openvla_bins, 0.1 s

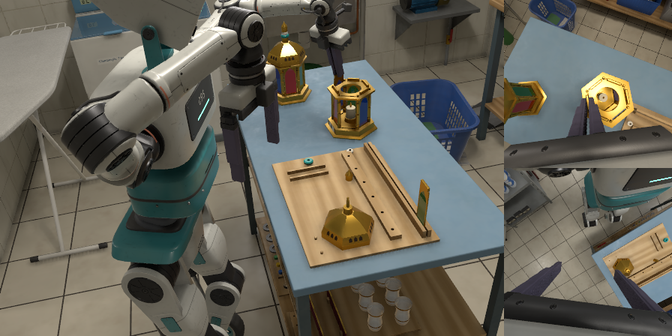R 9 -25 1034, 10 81 58, 49 -55 67, 128. L 284 -316 1747, 29 66 69, 67 38 -64, 6. Base. Camera 982, -10 -81 -58

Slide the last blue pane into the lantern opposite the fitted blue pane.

128 128 128 128 128 128 255 128 132 132 128 128 128 0 128 128 128
